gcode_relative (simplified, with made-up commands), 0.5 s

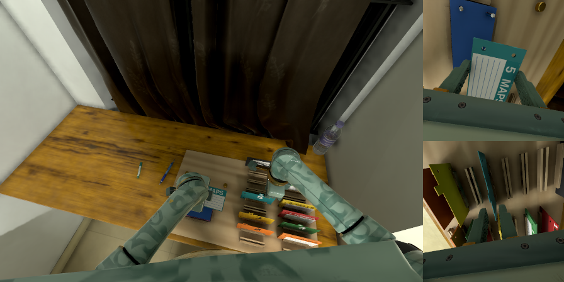R 342 -238 873, 0 0 -100, 95 -31 0, 20. L 355 2 859, 27 -13 -95, 89 -33 30, 75. Base. Camera 96 -7 1541, 60 -5 -80, -9 -100 0

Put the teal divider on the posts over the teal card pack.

T2 G91 G1 X-13.2 Y26.9 Z-17.8 A6.4 B13.9 C2.9 S72.4
